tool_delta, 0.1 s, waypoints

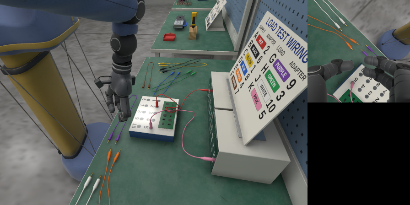R -156 437 456, -23 97 -11, -49 -1 87, 21, tips 0 -22 159, 15 21 160, -15 20 160. Base. Camera 1416, -3 65 76, 100 5 0

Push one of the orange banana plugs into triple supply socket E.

R513489519510483447501i500500501m500500500 B500500500
